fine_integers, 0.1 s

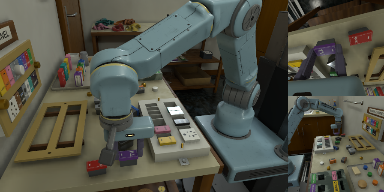R 565 268 54, 0 0 -100, 100 -2 0, 43. Camera 576 600 388, -17 -86 -48, -98 19 2
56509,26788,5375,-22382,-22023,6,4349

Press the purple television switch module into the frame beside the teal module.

55151,24350,7780,-22393,-22005,11,3386
